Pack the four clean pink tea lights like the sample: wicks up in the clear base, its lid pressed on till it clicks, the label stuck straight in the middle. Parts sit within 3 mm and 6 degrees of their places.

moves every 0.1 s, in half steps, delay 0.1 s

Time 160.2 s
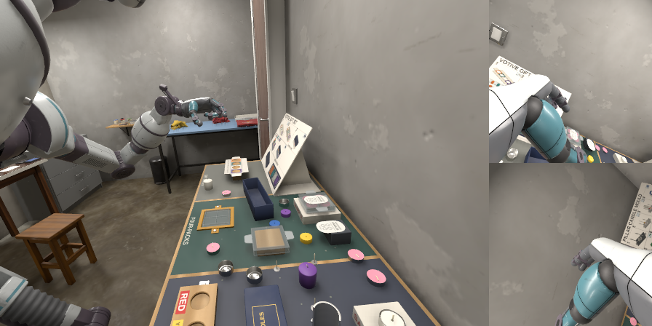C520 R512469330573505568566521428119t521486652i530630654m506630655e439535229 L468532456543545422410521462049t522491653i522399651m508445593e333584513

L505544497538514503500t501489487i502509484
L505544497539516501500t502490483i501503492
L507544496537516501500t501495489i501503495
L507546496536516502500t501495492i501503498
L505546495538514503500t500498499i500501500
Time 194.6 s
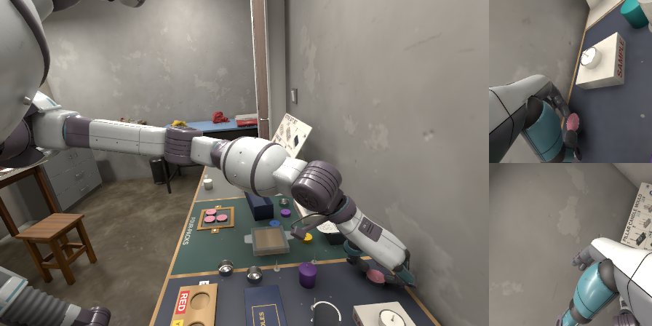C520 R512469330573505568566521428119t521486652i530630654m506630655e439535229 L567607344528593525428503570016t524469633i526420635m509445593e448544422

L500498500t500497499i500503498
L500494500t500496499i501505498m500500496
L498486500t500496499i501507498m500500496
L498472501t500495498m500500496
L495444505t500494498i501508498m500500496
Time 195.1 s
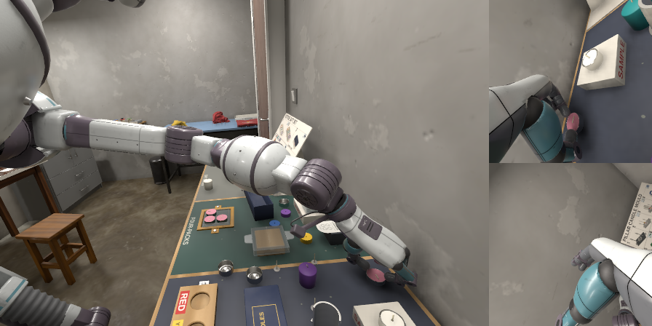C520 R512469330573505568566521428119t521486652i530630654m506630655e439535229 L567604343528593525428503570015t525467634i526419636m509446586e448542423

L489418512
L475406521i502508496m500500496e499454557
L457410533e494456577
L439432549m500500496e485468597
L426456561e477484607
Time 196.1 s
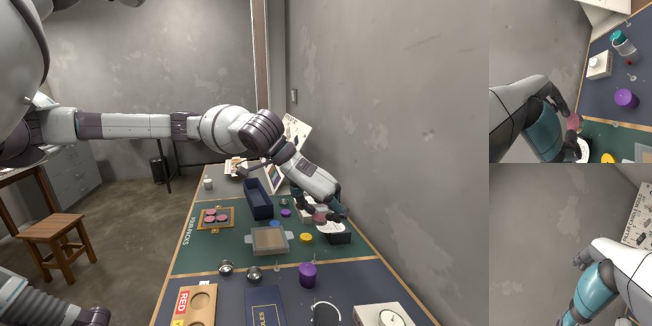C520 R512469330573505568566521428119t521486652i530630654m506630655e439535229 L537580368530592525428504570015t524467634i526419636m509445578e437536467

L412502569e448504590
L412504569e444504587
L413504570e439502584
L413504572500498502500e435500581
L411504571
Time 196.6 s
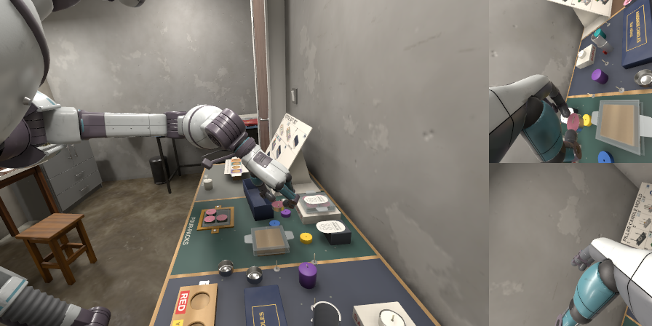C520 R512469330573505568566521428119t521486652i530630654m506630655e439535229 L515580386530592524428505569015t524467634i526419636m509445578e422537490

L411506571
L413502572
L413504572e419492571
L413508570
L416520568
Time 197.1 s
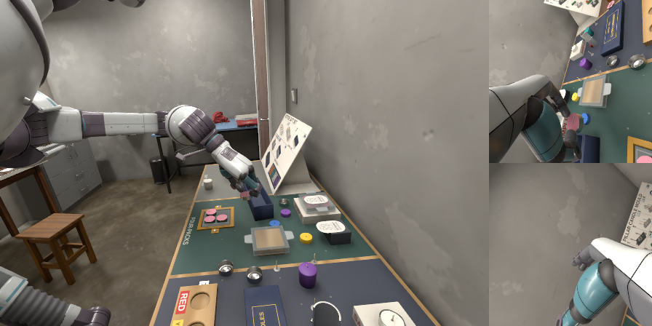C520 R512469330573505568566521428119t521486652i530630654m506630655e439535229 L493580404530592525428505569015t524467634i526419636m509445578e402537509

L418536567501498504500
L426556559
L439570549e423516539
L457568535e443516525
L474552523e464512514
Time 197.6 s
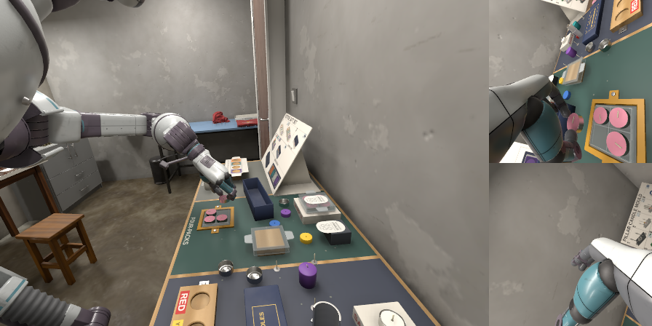C520 R512469331573505568566521428119t521486652i530630654m506630655e439535229 L476594418528593525427504569015t524467634i526419636m509445578e381540520

L487528509
L497510503
hold
hold
L498516500
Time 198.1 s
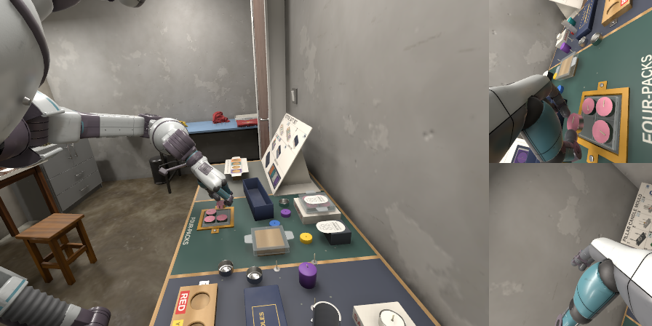C520 R512469330573505568566521428119t521486652i530630654m506630655e439535229 L474597420528593525427503569015t524467634i526419636m509445578e379541521

L499528498
L499532498
L500524500
L500520500
L500518500
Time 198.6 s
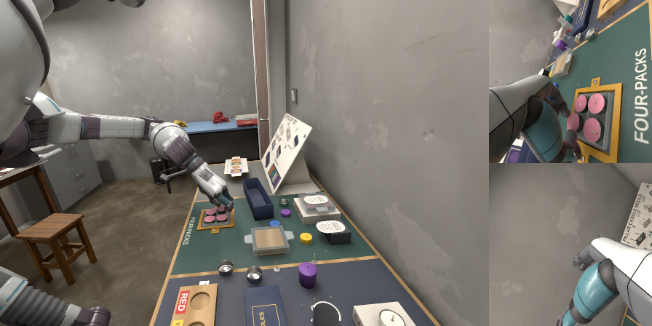C520 R512469330573505568566521428119t521486652i530630654m506630655e439535229 L474604419528593525427503568015t524467634i526419636m509445578e379545520

hold
L500504500
hold
hold
Lt500497498i500504498
Lt501500500i500501500
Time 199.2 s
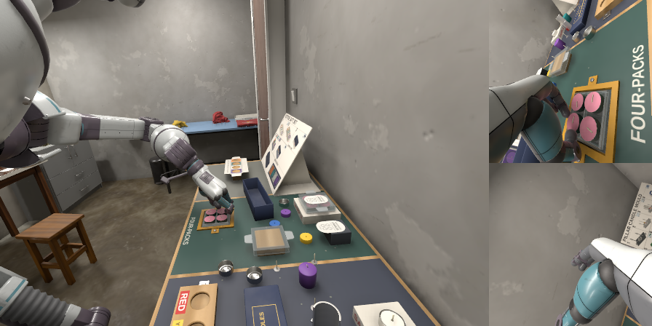C520 R512469330573505568566521428119t521486652i530630654m506630655e439535229 L474605419528593525427503569015t524467634i526419636m509445578e378545520

Lt500501500i500499500
hold
Lt500502500i500498500
Lt500504500i500495500m500501505
Lt500507501i499492500m500501507
Lt500506500i499493499m500499509
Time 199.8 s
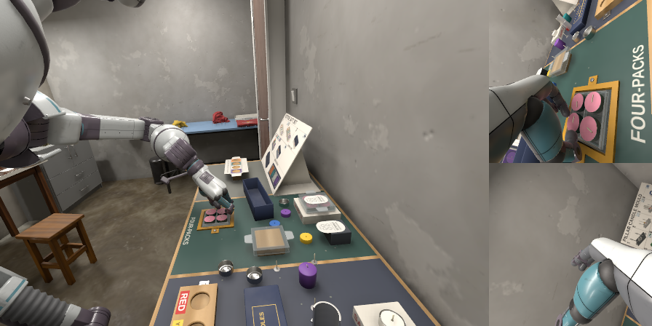C520 R512469330573505568566521428119t521486652i530630654m506630655e439535229 L474605419528593525427503569020t524470634i526416636m509445581e378545520

Lt500502499m500500508
Lt500500499m500500507
hold
Lm500500503
L500486498500502500500
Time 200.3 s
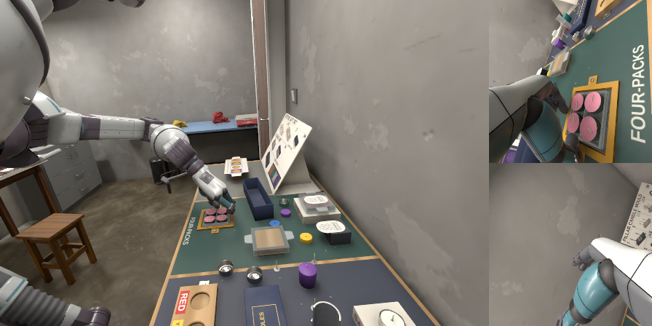C520 R512469330573505568566521428119t521486652i530630654m506630655e439535229 L474605419528593525427503569026t524474633i525410635m509446592e378545520

L503460497500506502500
L506430493499510504500e513458505
L509408488499512506500e519446505
L518400477496516507500e532444495
L529408464495518511500
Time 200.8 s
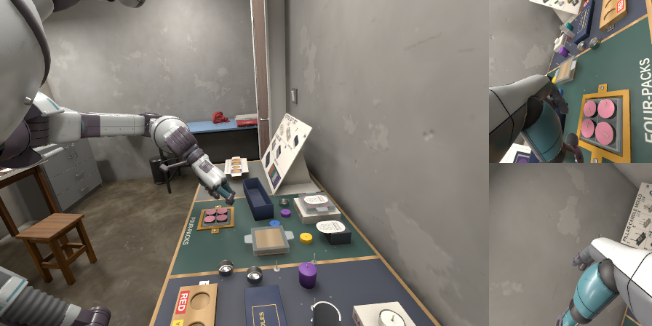C520 R512469330573505568566521428119t521486652i530630654m506630655e439535229 L476588417527594522434502575026t524474633i525410635m509446593e382536521

L540432454495522513500
L545458449496528516500
L550476444494534517500
L556488435494534517500
L560496428494534517500e587500438
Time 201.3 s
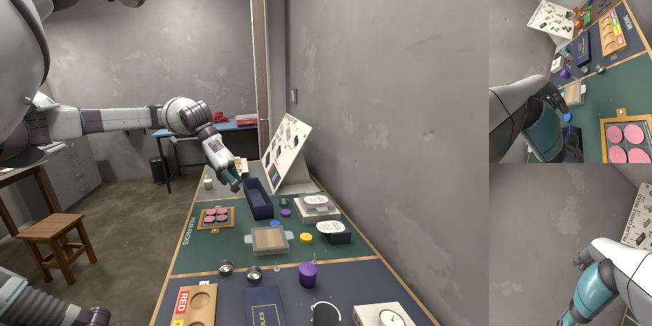C520 R512469330573505568566521428119t521486652i530630654m506630655e439535229 L486577404519597513453498588026t524474633i525410635m509446593e400530511

L561500426494534517500e589504429
L557502431492534515500e581510427
L551506440492534515500
L548518444494530515500
L554532437495524511500
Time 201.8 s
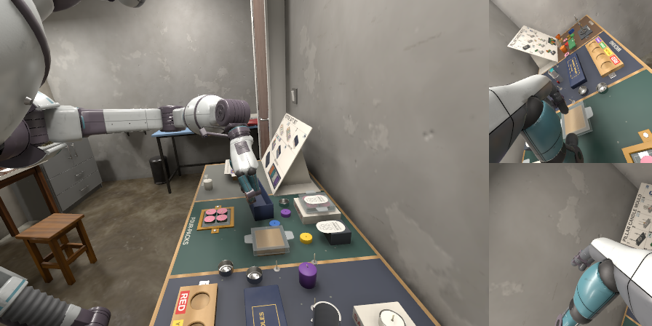C520 R512469330573505568566521428119t521486652i530630654m506630655e439535229 L499578386507600503482498598026t524474633i525410635m509446593e421534492

L552540438498518508500
L540540452499514506500e544520434
L523528473499510504500e526510459
L507514489
hold
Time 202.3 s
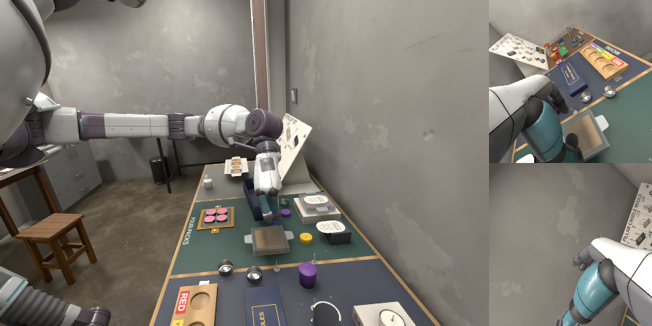C520 R512469330573505568566522428119t521486652i530630654m506630655e439535229 L509587374500600501496499600026t524474633i525410635m509446593e431538477

hold
hold
L502502500t500500501i500499502m500500501
Lt500506510i500490512m499499514
Lt501520519i501476519m498486539
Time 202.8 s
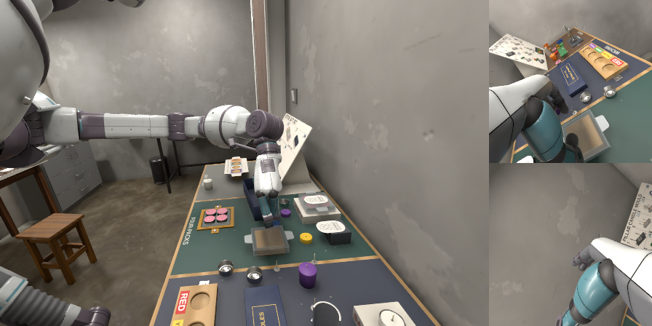C520 R512469330573505568566521428119t521486652i530630654m506630655e439535229 L509587374501600501496499600027t524474634i525409636m509446593e430538477

Lt501532518i503468516m497451557
Lt499532509i505475507m498434547
Lt497520500m499445522
Li503494498m500471503
Lt498504499m500484499
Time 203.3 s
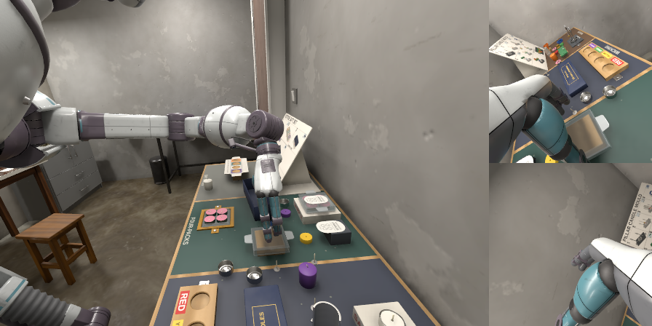C520 R512469330573505568566521428119t521486652i530630654m506630655e439535229 L509587374501600501496499600113t523511653i529373655m506382655e430538477

hold
Lt499492501i500501500m500504500
Li500502499m500505500
Li500501499m500505500
Lm500503500
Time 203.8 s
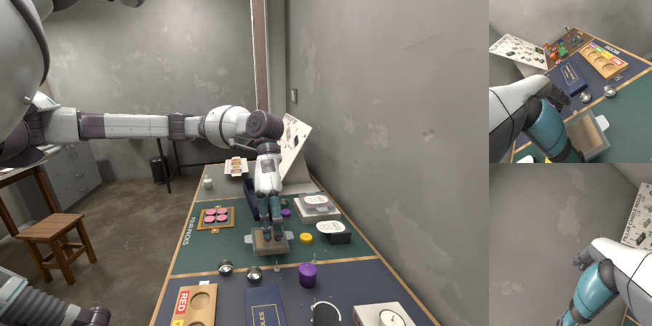C520 R512469330573505568566521428119t521486652i530630654m506630655e439535229 L509586374501600501496499600108t521505653i530378656m506377654e430538477

Li500502499
Li500502500
hold
hold
L502520499
L502540499
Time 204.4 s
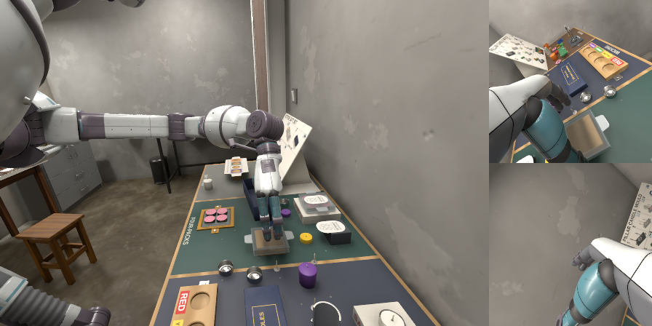C520 R512469330573505568566521428119t521486652i530630654m506630655e439535229 L509587374501600501496499600105t521505653i530380655m506380654e430539477

L502552499500500502500
L504546499
L502542499e497516497
L500534500
L500518500
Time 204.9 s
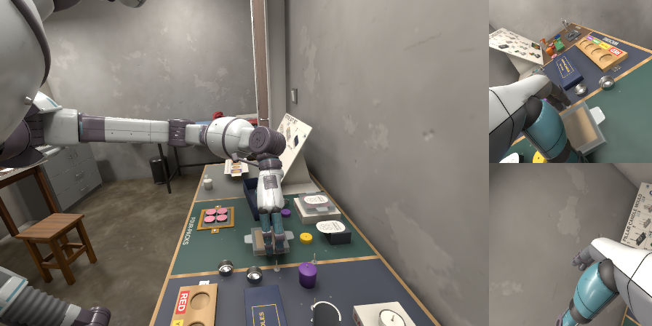C520 R512469330573505568566521428119t521486652i530630654m506630655e439535229 L509599374500600500496500600105t521505653i530380655m506380654e430544476

hold
L500500500
hold
Lt500497500i500502500m500502500
Lt500494500i500505500m500505500
Lt500494500i500505500m500505500
Lt500494500i500505500m500505500
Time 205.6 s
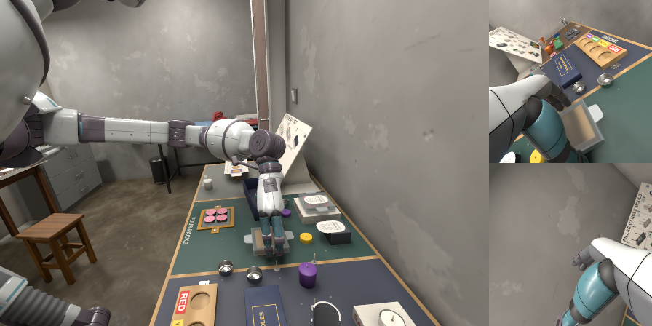C520 R512469330573505568566521428119t521486652i530630654m506630655e439535229 L509600374500600500496500600096t521499653i530384655m506384654e430545476

Lt500494500i500505500m500505500
Lt500498500i500505500m500505500
Lt500497500i500501500m500501500
Lt500493501i500503501
Lt500488501i500505501m500501500
Lm500503500
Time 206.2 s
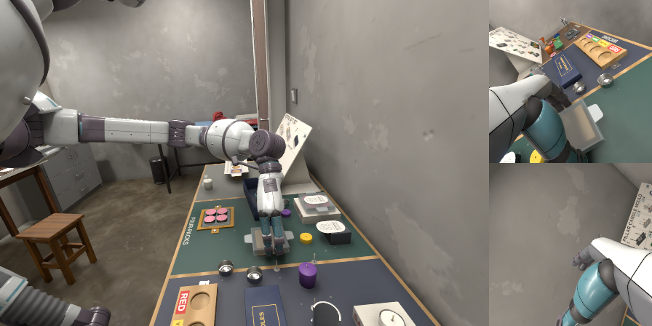C520 R512469330573505568566521428119t521486652i530630654m506630655e439535229 L509600374500600500496500600091t521497653i530386655m506386654e430545476

Li500507500m500504500
hold
hold
L498472501498492500500
L492440506498484500500
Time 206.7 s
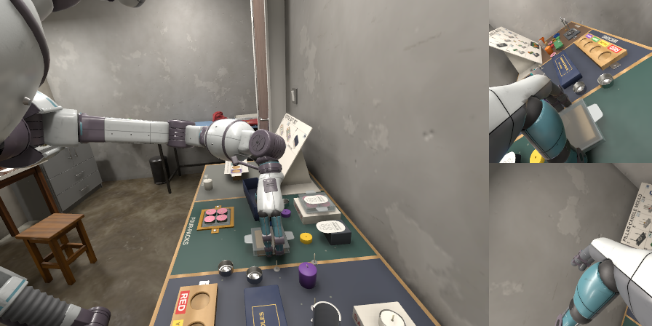C520 R512469330573505568566521428119t521486652i530630654m506630655e439535229 L509599374500600500494500600090t521496653i530386654m506386654e429545476

L479410518500474500500e478450550
L466406529500468500500e469442562
L461426534500464500500
L464454532500464502500
L469478528500462502500
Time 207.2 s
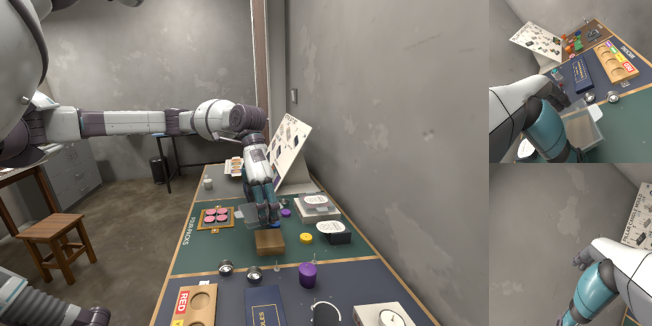C520 R511469330573505568566521428119t521486652i530630654m506630655e439535229 L502579381500600500466500594090t521496653i530386654m506386654e422533491

L471486526498460500500
L469492528498460500500
L464494532500460502500e459480544
L459496535500460502500
L456498539500460500500
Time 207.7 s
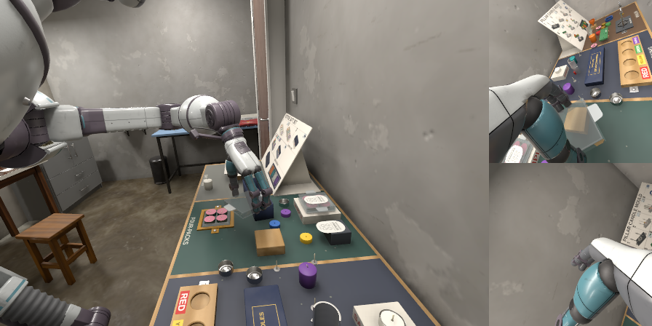C520 R512469330573505568566521428119t521486652i530630654m506630655e439535229 L493577389500600500435500576090t521496653i530386654m506386654e411529502

L456502539500460500500
L458502539500460500500
L461504536500460500500
L464504532500460500500
L467508527501460502500e480498514
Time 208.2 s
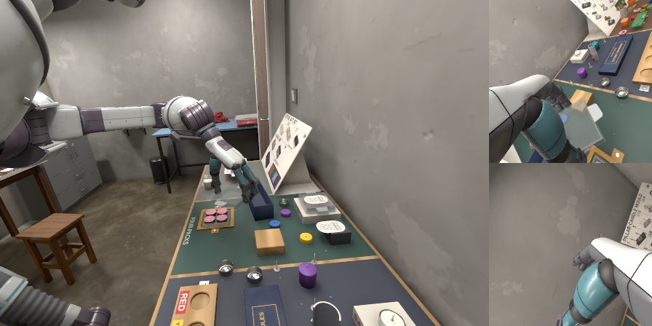C520 R512469330573505568566521428119t521486652i530630654m506630655e439535229 L482578399501600499411501545090t521496653i530386654m506386654e401529511

L469510528501460502500e483498512
L464518530502460500500e478506515
L458530537500460500500e469516519
L453544542500460500500e467522517
L455554541502462500500e470528515
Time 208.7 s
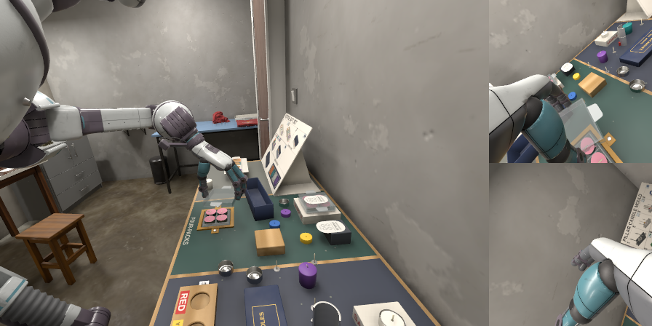C520 R512469330573505568566521428119t521486652i530630654m506630655e439535229 L472585408500600499401501510090t521496653i530386654m506386654e393531515

L466554531502468500500e483528504
L479542518502476500500
L490524508501488502500
hold
hold
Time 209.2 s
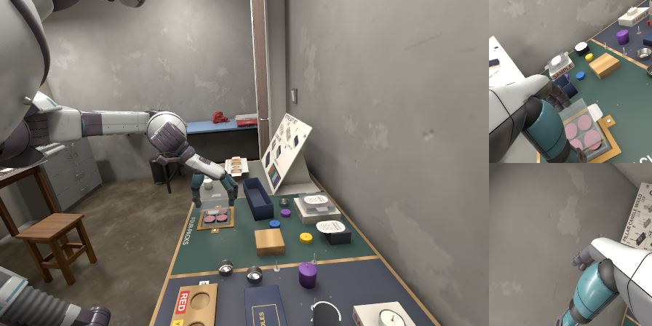C520 R512469330573505568566521428119t521486652i530630654m506630655e439535229 L468592412500600500400500496090t521496653i530386654m506386654e390536516

L500500500500500500500
hold
L500504500
L498516501501500502500
L498530501503498503500
L498532501503498503500
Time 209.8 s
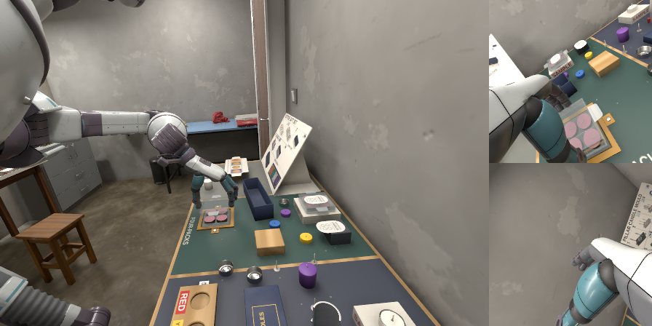C520 R512469330573505568566521428119t521486652i530630654m506630655e439535229 L467595412499600501400499495090t521496653i530386654m506386654e391538516

L500526500
L500520500
L500518500
L500518500
L500516500e500502500
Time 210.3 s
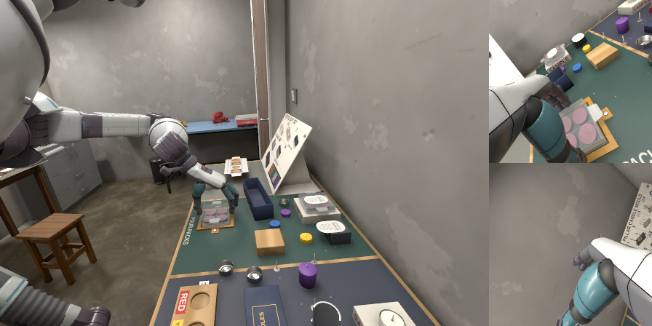C520 R512469330573505568566521428119t521486652i530630654m506630655e439535229 L467601412498600502400498495090t521496653i530386654m506386654e391541515

L500510500
hold
hold
Lt501493501i500505501m500503500
Lt500498500i500502500m500501500
L500502500t500501500i500499500m500499500
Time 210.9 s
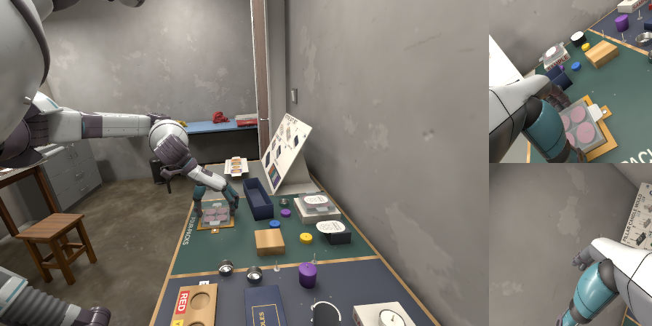C520 R512469330573505568566521428119t521486652i530630654m506630655e439535229 L467602412498600501400498495091t521497653i530386655m506386654e391541515

hold
Li500499500m500499500
Lt500501500i500499500m500498500
Lt500503500i500497500m500496500
Lt500506500i500494500m500495500
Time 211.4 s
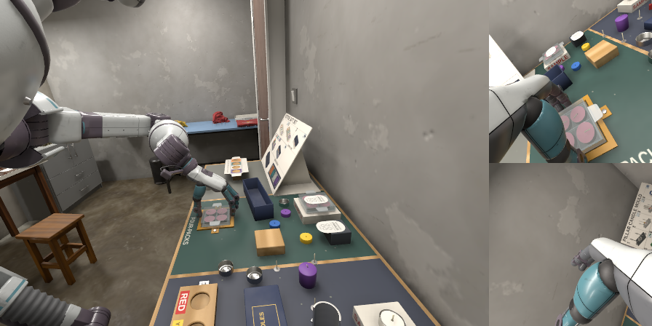C520 R512469330573505568566521428119t521486652i530630654m506630655e439535229 L467602412498600501400498495095t521499653i530384654m506383654e391541515

Lt500505500i500496500m500497500
hold
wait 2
L500498500
L500490500
L500480500
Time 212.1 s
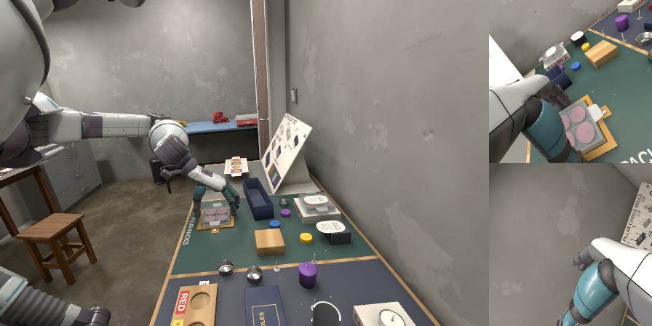C520 R512469330573505568566521428119t521486652i530630654m506630655e439535229 L467602412498600501400498495104t521504653i530380654m506380654e391540515

L500476500499502498500
L502480499497502497500
L502488500
hold
hold
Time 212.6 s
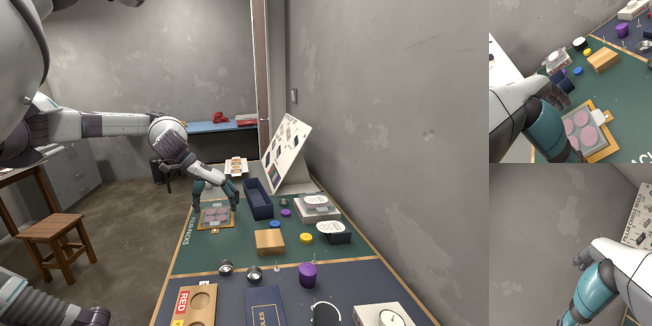C520 R512469330573505568566521428119t521486652i530630654m506630655e439535229 L468598412499600500400499496104t521504653i530380654m506380654e390539516

hold
Lt500496500i500504500m500504500
Lt500493500i500508500m500507500
Lt500490500i500511500m500510500
Lt500489500i500511500m500511500
Lt500489500i500511500m500511500
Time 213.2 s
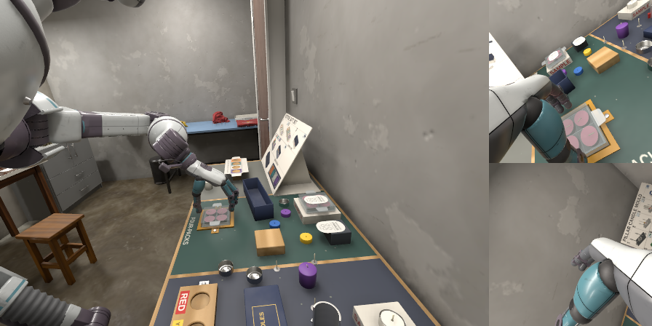C520 R512469330573505568566521428119t521486652i530630654m506630655e439535229 L468598412499600500400499496084t521495653i530391654m506390654e390539516

Lt500489500i500506500m500511500
Lt500496500i500505500m500505500
Lt500497500i500504500m500504500
Lt501500500i500502500m500501500
Lt500492500i500505500m500503500
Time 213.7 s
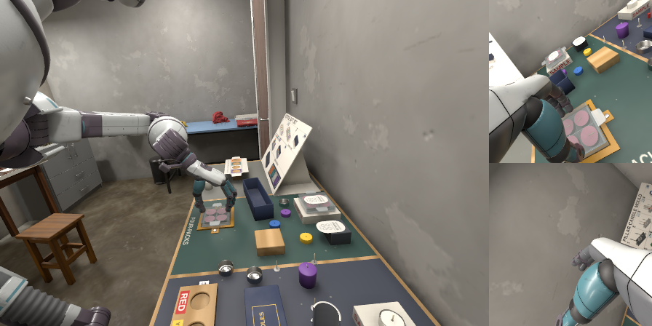C520 R512469330573505568566521428119t521486652i530630654m506630655e439535229 L468598412499600500400499496065t522486653i530400654m506400655e390539516

Lt500499500i500501500m500501500
Lt500496500i500503500m500502500
Lt500502500i500499500m500499500
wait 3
L500502500
hold
hold
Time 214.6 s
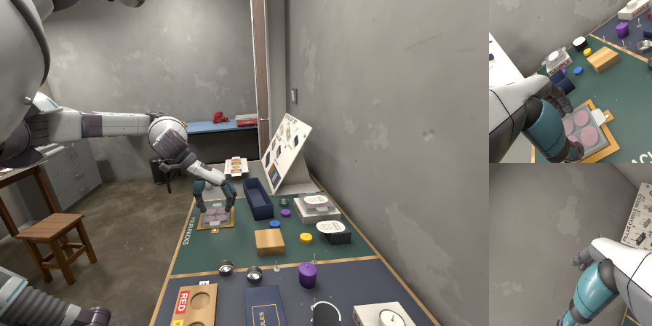C520 R512469330573505568566521428119t521486652i530630654m506630655e439535229 L467598412499600500400499496062t522483653i530401654m506401655e390539516

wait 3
L500504500
L500512500500500498500
L500520500
L500522500
L500530500
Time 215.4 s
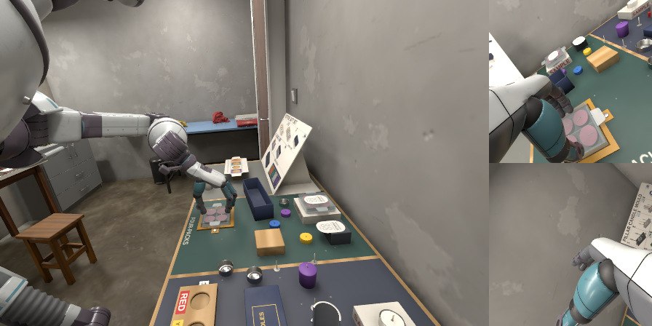C520 R511469330573505568566521428119t521486652i530630654m506630655e439535229 L468599412500600500400500496062t521484653i530402654m506401654e390540516

L500538500t500499500i500499500e499512498
L500542500
Li501498501
hold
hold
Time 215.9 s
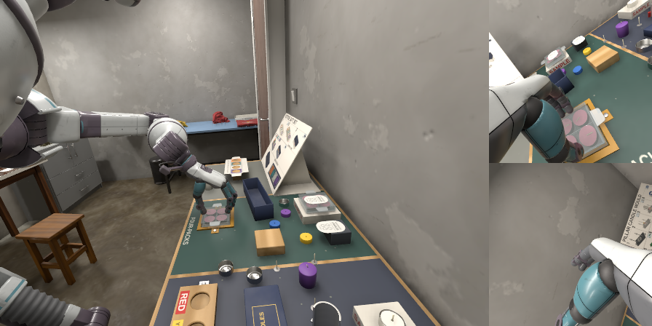C520 R511469330573504568566521428119t521486652i530630654m506630655e439535229 L468599412500600500400500496063t521484653i529402654m506401654e390540516

Lt501498501
L500540500m500499501
L500526500i502497501
L500508500t502498501
L500482500
L500456498e503478505
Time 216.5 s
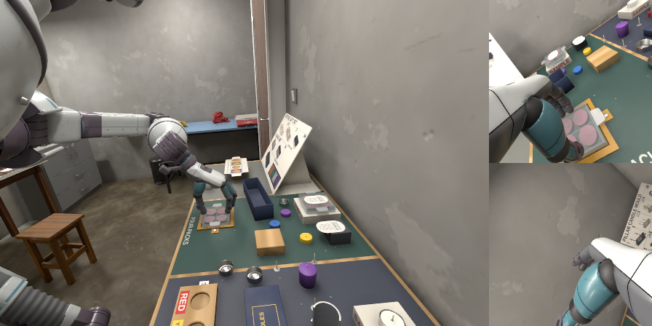C520 R512469330573505568566521428119t521486652i530630654m506630655e439535229 L468598412500600500400500496062t522482654i531400655m506400655e390540516

L499446498t500501500i499500500e505468503
L496458499i499501499m500501499
L500478500i499502499
hold
L502500500
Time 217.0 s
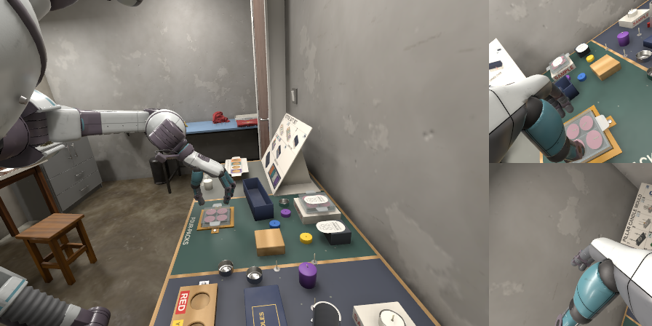C520 R511469330573505568566521428119t521486652i530630654m506630655e439535229 L467590412500600500400500496062t522483654i530401655m506401654e391535516

hold
hold
Lt499503500i499496501m500504499
Lt499512501i497486502m500523488
Lt499521500i494478500m501541464
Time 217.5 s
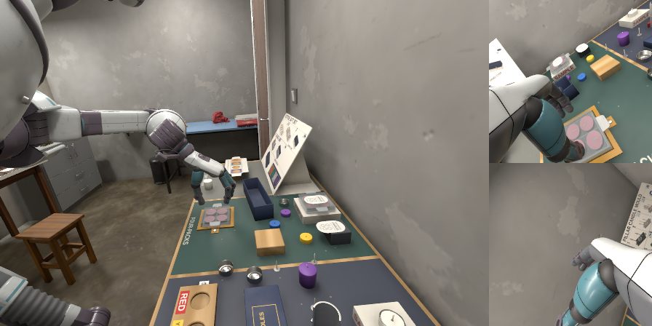C520 R512469330573505568566521428119t521486652i530630654m506630655e439535229 L467589412500600500400500496064t521486654i529396656m506408652e391535516

Lt500522499i493479498m502538452
Lt500520497i494483496m502521454
Li497491498m501506477
Li499495499m501503491
Lm500500495
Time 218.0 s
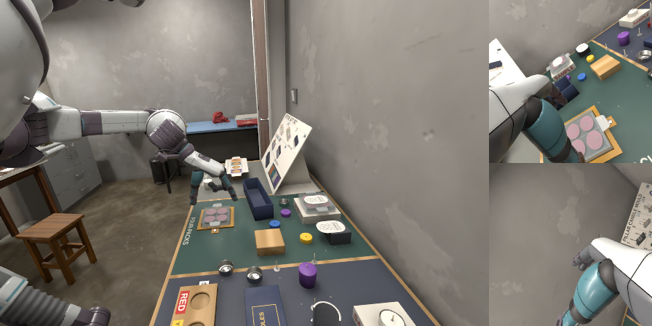C520 R512469330573505568566521428119t521486652i530630654m506630655e439535229 L467590412500600500400500496085t521513652i522370653m508446598e391535516

Lt500495501i500501500
L511484496500504500500t500491501i500504501
L525462490500510500500t501488501i500506501
L543452482500516498500t500488500i499506500
L557460475500520500500t500489500i500506499
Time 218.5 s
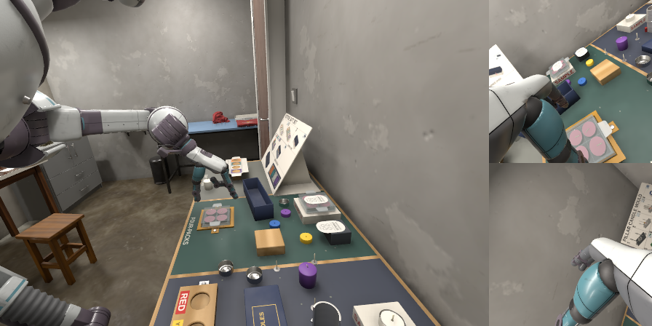C520 R511469330573505568566521428119t521486652i530630654m506630655e439535229 L474583409501600500400501504065t522499653i521384656m508445593e394532515

L557476475498526500500t500489500i500505498e528482486
L550486481498534500500t500490500i500504498
L545496482499540498500t501490495i500505499
L552494479499540498500t502489487i500507500
L561498476499540498500t502490484i500510496
